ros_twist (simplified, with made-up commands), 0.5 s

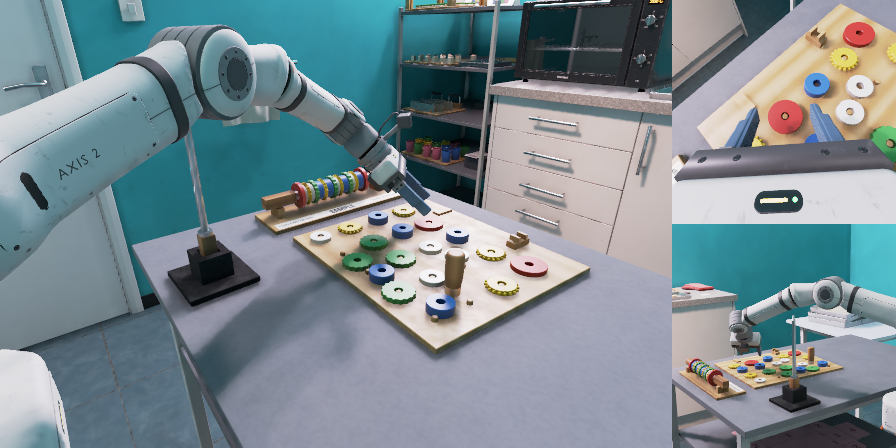R 826 234 64, 51 -49 -71, -70 -72 0, 67. Base. Camera 227 -328 389, 51 75 -42, 81 -58 -4

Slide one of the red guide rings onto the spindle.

twist: {linear: {x: 0.017, y: -0.016, z: -0.064}, angular: {x: 0.00, y: 0.00, z: 0.02}}
gripper: {position: 0.067}
cmd_vel: {linear: {x: 0.000, y: 0.000}, angular: {z: 0.000}}
